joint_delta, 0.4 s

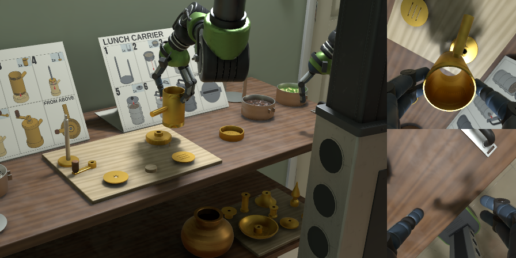R joints 27 2 88 40 -86 96, 474 -340 105, -1 0 -100, -56 -83 0, 79, tips 0 -49 146, 12 48 147, -12 48 146. L joints -18 9 88 -33 -74 -123, 558 123 153, 0 0 -100, 81 59 0, 56, tips 0 35 145, 12 -38 146, -12 -38 146. Torso joints 816. Base. Camera -805 759 700, 81 -42 -40, -45 -89 4

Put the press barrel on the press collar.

R500500500501500499501t500500500i500500500m500500501 L367553414458450630485t500474492i500523495m500523495 B500500500
